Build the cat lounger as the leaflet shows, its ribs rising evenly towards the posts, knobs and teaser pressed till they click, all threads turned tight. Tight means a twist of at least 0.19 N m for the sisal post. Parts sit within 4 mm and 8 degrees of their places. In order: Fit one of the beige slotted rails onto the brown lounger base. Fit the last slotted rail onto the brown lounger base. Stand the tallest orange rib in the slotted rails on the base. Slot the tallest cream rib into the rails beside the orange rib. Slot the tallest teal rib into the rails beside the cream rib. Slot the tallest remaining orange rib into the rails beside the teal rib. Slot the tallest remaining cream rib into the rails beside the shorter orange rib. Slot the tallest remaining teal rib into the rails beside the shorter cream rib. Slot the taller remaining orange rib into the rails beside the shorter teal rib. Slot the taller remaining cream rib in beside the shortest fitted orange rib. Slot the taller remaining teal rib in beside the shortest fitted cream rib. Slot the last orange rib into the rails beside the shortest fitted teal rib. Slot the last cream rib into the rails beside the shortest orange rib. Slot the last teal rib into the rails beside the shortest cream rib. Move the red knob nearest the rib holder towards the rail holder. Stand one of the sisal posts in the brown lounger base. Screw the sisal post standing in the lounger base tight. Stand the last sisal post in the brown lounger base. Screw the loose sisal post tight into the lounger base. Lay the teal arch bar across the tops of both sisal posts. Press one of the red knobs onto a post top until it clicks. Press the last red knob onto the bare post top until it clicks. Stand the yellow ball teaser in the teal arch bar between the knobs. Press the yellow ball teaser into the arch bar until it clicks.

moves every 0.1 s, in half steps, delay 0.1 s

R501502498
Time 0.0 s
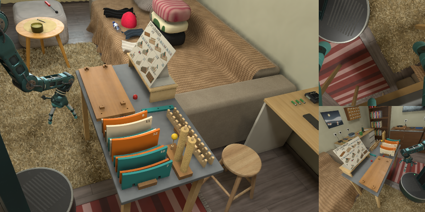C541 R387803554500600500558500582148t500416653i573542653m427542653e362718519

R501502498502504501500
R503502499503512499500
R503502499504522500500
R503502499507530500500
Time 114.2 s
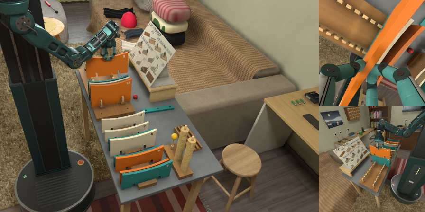C541 R448735612499600500539500408002t500480653i503502650m496502651e412701551

R502600501
R504578498
R503554495
R502526497
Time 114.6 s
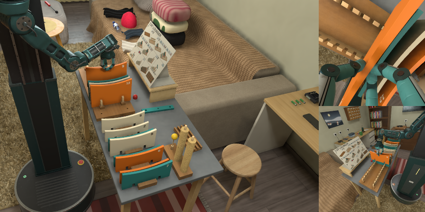C541 R447754614499600501539502408002t500480653i503502650m496502651e409704548

hold
hold
hold
hold
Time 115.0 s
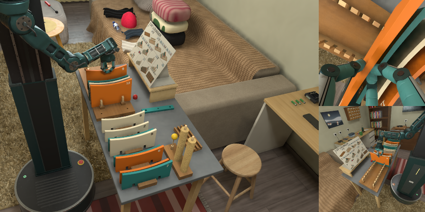C541 R447758614499600502539502408002t500480653i503502650m496502651e409704548

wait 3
R500500496506498501500
R500504496511498504500
R501510494511498504500
R501516494
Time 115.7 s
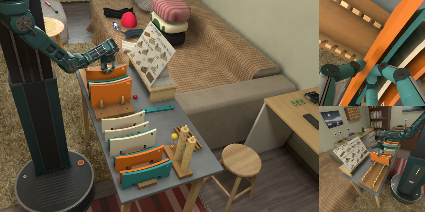C541 R447758613498600506539506408002t500480653i504502650m496502651e408705547

R500520496
R501522498
R500530500
R501534498
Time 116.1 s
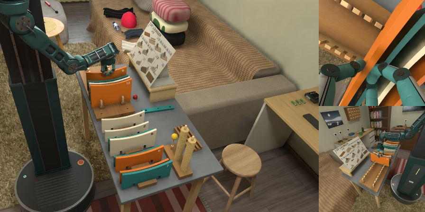C541 R447762613497600508540508409002t500480653i503502650m496502651e408705546

R501532498
R501526498
R500526500495498497500
R500530500491500495500
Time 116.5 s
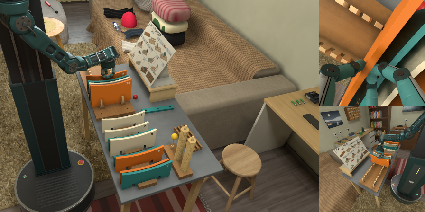C541 R447768613497600508540508409002t500480653i503502650m496502651e409705546

R500528500491500495500
R501520498
R501510498
hold
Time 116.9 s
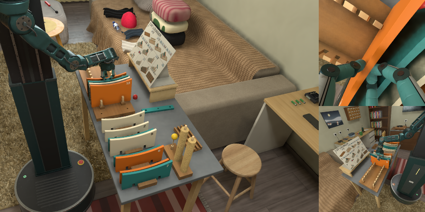C541 R447773613500600502540502409002t500480652i503502650m496502651e409704549

hold
hold
R501502498t500512495i489494493m512493492
Rt500499500i499500500m501500500
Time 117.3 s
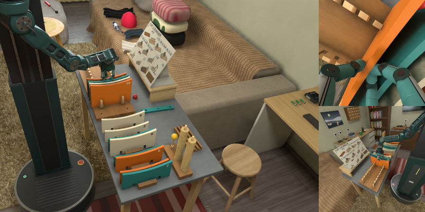C541 R447774613500600503540502408002t500479653i504502650m496502651e409704549

Ri501500500m499500500
Rt500499500i501501500m499501500
Rt500499499i501501499m499501499
Rt500498499i501501499m499501499
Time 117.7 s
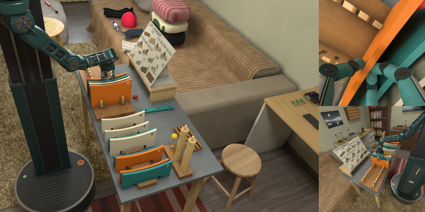C541 R447774613500600503540502408008t500476653i506504651m494504652e409703549

Rt500496499i508505500m492505499
Rt500497500i510505502m487507500
Rt500500501i509505502m487507501
Rt500503500m489506501
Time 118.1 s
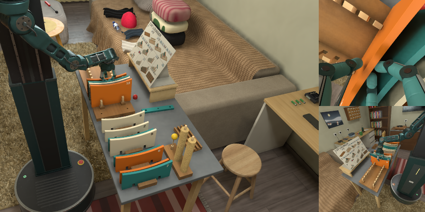C541 R447774613500600503540502408022t500473652i514508651m486508650e409703549

Rt500504500m491505502
Rt500505499m492505502
Rt500503500i501501500
Rt500502500m493504502
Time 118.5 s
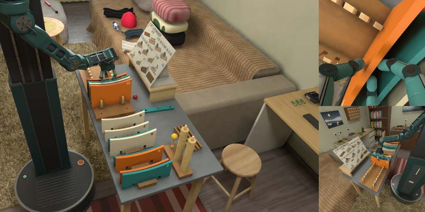C541 R447774614500600503540502408025t500478652i517510652m481511651e410703549

Rm494504503
hold
R500502493m495503503
R499498495
R498484496m496502502
R499464497m498501501
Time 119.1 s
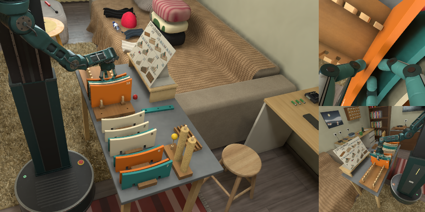C541 R447773614500600502540502408027t500479652i518510652m479512654e409703549

R505450496500496500500t500495500i504502500m495503500
R512446495498494499500m499501499
R527448493496486495500m501499498
R546452490495476493500t500499500
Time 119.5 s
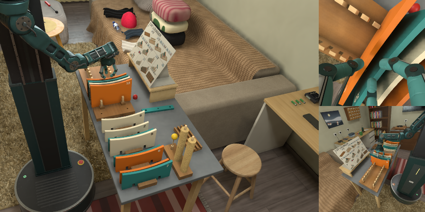C541 R448763613501600502543501410035t500475652i521512652m476514654e409704548

R558458483494468490500
R562466478493464489500
R560474473492462490500
R558478472493462491500
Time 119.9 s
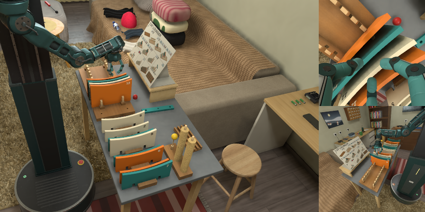C541 R460754610508600498562494422034t500474652i522513652m477513652e416698551

R557482471495462493500
R553488469495462493500
R551492465495462493500
R547496463497462494500
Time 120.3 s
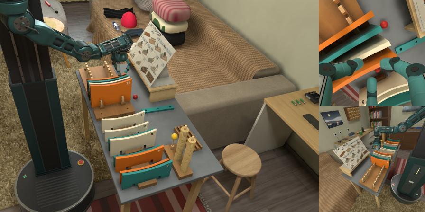C541 R471751604514599498581487442034t500474652i522513652m477513652e425690553

R548498458498462492500
R548502454499462490500
R545506450499462490500
R545508447499462490500
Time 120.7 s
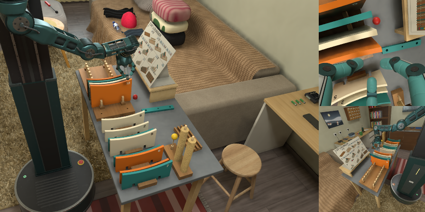C541 R481750595521598502592481466034t500474652i522513652m477513652e431685551

R542512444499462490500
R543516439499462490500
R537518436498462492500
R536518435498462492500
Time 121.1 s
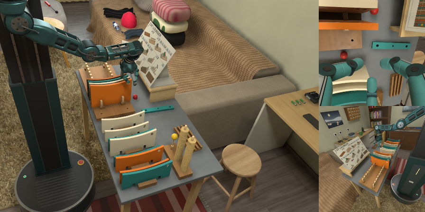C541 R490752584526596508596475493034t500474652i522513652m477513652e434685546

R533518431497462494500
R530518429495462493500
R524516431494462494500
R520518431495462497500
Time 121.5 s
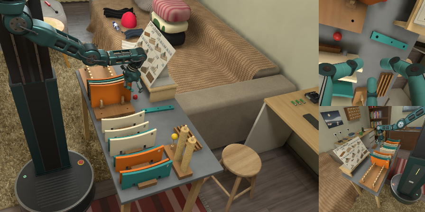C541 R496755570528595513593470520034t500474652i522513652m477513652e437685540

R519518432495460497500
R515518435495460497500
R511518437496462500500
R509518441496462500500
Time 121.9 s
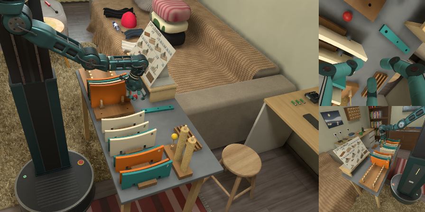C541 R499758557525595518583469546034t500474652i522513652m477513652e438687534

R508516442497462498500
R506516446495462497500
R505516447495462497500
R504518449495460497500
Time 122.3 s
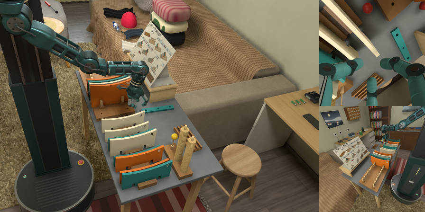C541 R500761545521596521567471568034t500474652i522513652m477513652e438689529

R503518451495460497500
R502518453494462499500
R501516454494462499500
R501516454492462498500
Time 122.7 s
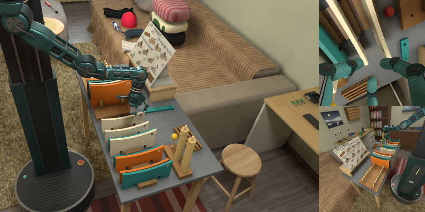C541 R500764536515596523545472585034t500474652i522513652m477513652e436692525

R500518453492462498500
R498516452492462498500
R496516451489462498500
R495516453488462500500
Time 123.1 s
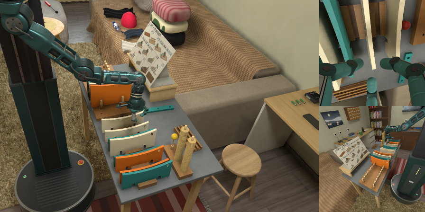C541 R500767526510597521520477595034t500474652i522513652m477513652e434695521

R496516451488464500500
R496516451488464500500
R496514451486464501500
R494514450485464503500
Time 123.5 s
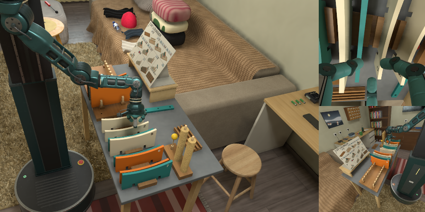C541 R498770516505599515493485599034t500474652i522513652m477513652e430699518

R494514450483464502500
R495514453483466502500
R496512460486472501500
R498512468490480501500
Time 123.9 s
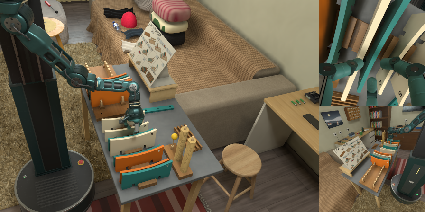C541 R497772506501600504469496595034t500474652i522513652m477513652e427702516

R499510481495488501500
R501506491497494501500
hold
hold
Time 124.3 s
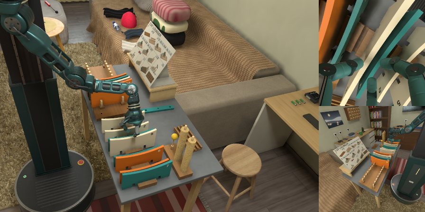C541 R496773503500600500462500592034t500474652i522513652m477513652e425703515

hold
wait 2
R503506499
hold
hold
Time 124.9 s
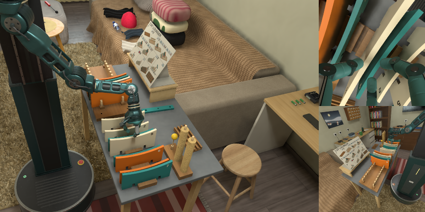C541 R496773503500600500462500592034t500474652i522513652m477513652e425703515

hold
R504516498
R504528498
R502534497
R501534498
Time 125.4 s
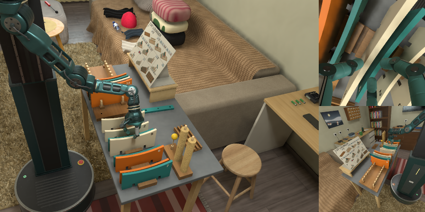C541 R496776503500600500462500592034t500474652i522513652m477513652e426702515

R501534498
R503528499
R503516499
hold
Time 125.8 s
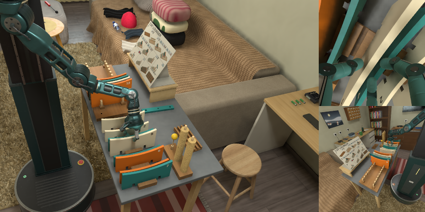C541 R496782503500600500462500592034t500474652i522513652m477513652e429700515

R501506498
Rt500503500i498499500m502499500
Rt500505500i496498500m504498500
Rt500505500m504498500
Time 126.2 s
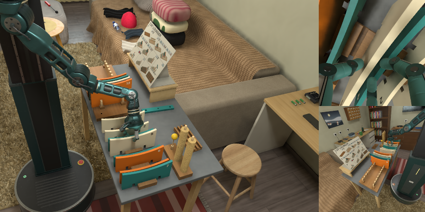C541 R496782503500600500462500592032t500476652i521512652m478513652e429700515

Rt500505500i496498500m504498500
Rt500505500i496498500m504498500
Rt500505500i496498500m504498500
Rt500505500i496498500m504498500
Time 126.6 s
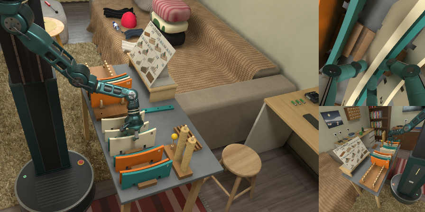C541 R496782503500600500462500592021t500482653i517510652m483510652e429700515

Rt500499500i501500500m505497500
hold
Rt500500499m506497499
Rm506497499
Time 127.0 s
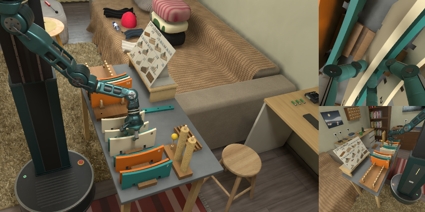C541 R496782503500600500462500592019t500481653i516510653m486508653e429700515

Rm506497499
Rm506497499
Rm506496499
Ri499499499m503498498
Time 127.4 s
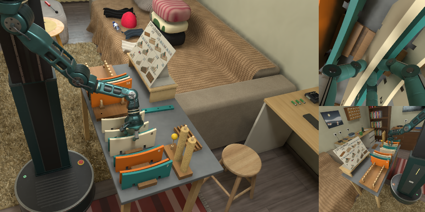C541 R496782503500600500462500592017t500481653i517510653m490506654e429700515

Rt500510496i489494495m512493493
Rt500519491i480488488m521488485
Rt500524487i476486484m526485479
Ri484491489m524486481
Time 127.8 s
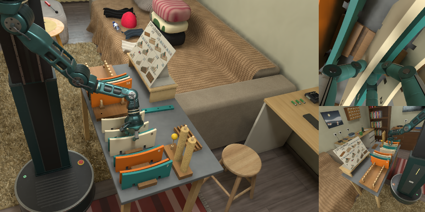C541 R496782503500600500462500592006t500481653i507504648m494504652e429700515

Rt500523487i488493492m522487482
Rm521486483
Ri489492492m521486483
Ri489492492m521486483
Ri489492493m520485483
Rt500524487i490492493m520485483
R504502498i490492493m520485483
Ri490491493m520484483
Ri490491493m519484483
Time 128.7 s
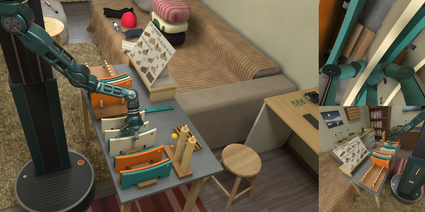C541 R496782503500600500462500592005t500481653i507504648m494503651e429700515

Ri490491493m519484483
Ri491491493m519483483
Ri491491493m519483483
R504494498i491490493m518483483
R504478498t500524486i491490493m518482483
R503462499i492490493m518482483
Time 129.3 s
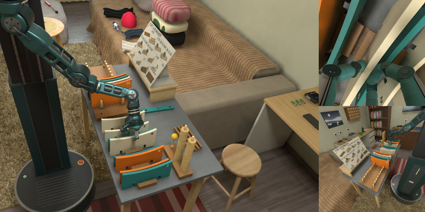C541 R496781503500600500462500592005t500481653i507504648m494503651e429700515

R501450498i492490493m518482483
R501438498t500525486i493490494m518482483
R501426498i493490494m517482483
R503410499i493490494m517482483
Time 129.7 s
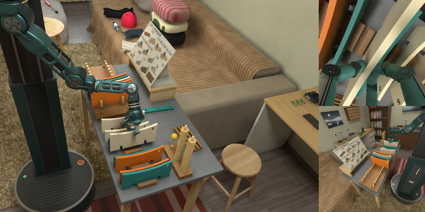C541 R497769503500600500462500592005t500481653i507504648m494503651e425703515

R501398498500500500500i494490495m517481484
R501390498i494490495m517481484
R501388498i494490495m517481484
R504388498i494490495m516481484
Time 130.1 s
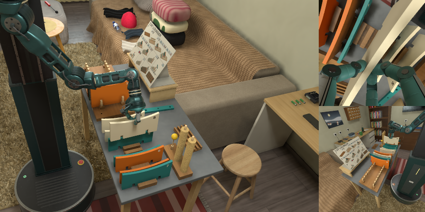C541 R496748503501600500462500592005t500481653i507504648m494503651e424704515

R504394498497500501500i495490495m516481484
R502410497t500523488i485491489m523487482
R501434498
R501462498
